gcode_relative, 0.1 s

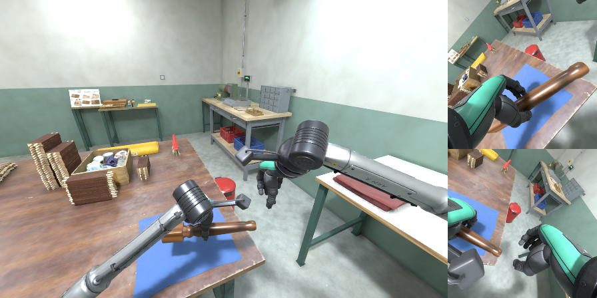R 473 -153 271, 0 0 -100, 100 0 0, 34, tips 15 22 124, 21 71 125, 4 71 125, -12 72 122, -28 74 109. L 486 11 154, -1 0 -100, -100 -1 1, 29, tips 15 -22 124, 24 -66 125, 6 -67 125, -10 -43 56, -22 -42 51. Base. Head -5 20. Camera 132 -9 572, 90 -8 -42, -9 -100 1

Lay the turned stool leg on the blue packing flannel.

T2 G91 G1 X0.0 Y0.0 Z0.0 A0.0 B0.0 C0.0 S14.5
M100 (base) 14.0 -8.6 2.0
